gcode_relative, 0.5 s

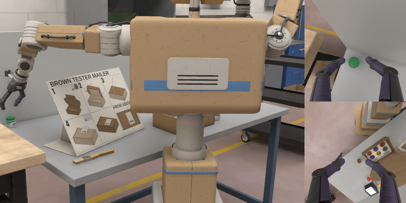R 328 -243 372, 0 0 -100, 0 100 0, 52, tips 0 -35 146, 0 34 146. L 377 761 99, 25 43 -87, 86 -50 0, 52, tips 0 35 146, 0 -34 147. Base. Camera -1260 182 548, 97 -3 -25, -3 -100 2

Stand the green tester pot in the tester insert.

T1 G91 G1 X0.0 Y0.0 Z0.0 A0.0 B0.0 C0.0 S52.3
T2 G91 G1 X-7.0 Y-2.5 Z-18.0
